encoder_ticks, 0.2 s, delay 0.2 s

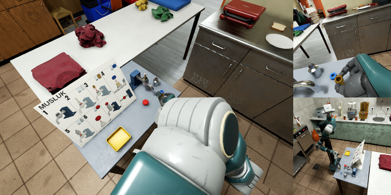R joints -41 11 19 116 -40 -60 149, 242 -485 63, 66 -39 -64, -50 -87 1, 9, tips 15 30 125, 16 63 126, 7 46 63, -10 43 56, -22 42 51. Torso joints 820. Base. Head -57 57. Camera 87 -63 728, 29 -45 -84, -84 -54 0
1583,2173,2269,3362,1590,1360,3741,9,15,30,125,16,63,126,7,46,63,-10,43,56,-22,42,51,820,0,0,2048,1397,2699

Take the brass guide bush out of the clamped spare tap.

1612,2159,2254,3274,1538,1405,3795,0,16,42,121,17,51,122,6,46,63,-10,43,56,-22,42,51,821,0,0,2048,1397,2698
